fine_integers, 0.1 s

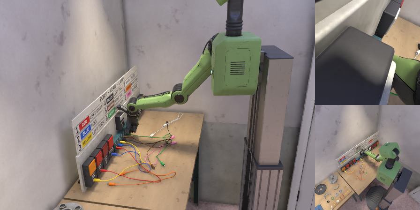R 587 -336 44, 26 38 -89, -11 -90 -42, 3, tips 17 34 106, 19 59 110, 6 45 62, -10 43 56. Base. Camera 275 1179 877, 7 -92 -39, -100 -6 -4
58736,-33555,4365,-26954,2262,-3273,279,1700,3424,10565,1892,5873,10956,632,4533,6229,-992,4332,5580,0,0,0

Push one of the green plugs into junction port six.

58048,-33859,5292,-27080,2274,-3183,918,1706,2818,10667,1771,6479,10860,633,4481,6384,-991,4281,5684,0,0,0
